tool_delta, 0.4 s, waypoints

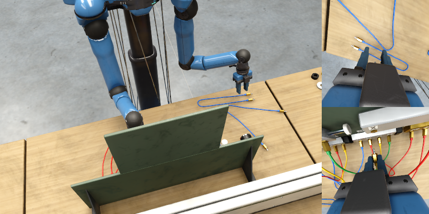R -160 1286 614, 8 94 -34, -97 0 -25, 15. L 389 1340 1036, 11 96 -24, -91 0 -41, 37. Base. Camera 1473, -5 82 57, 100 6 0

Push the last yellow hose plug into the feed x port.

R519502510500500500485 L500500500 B500500500
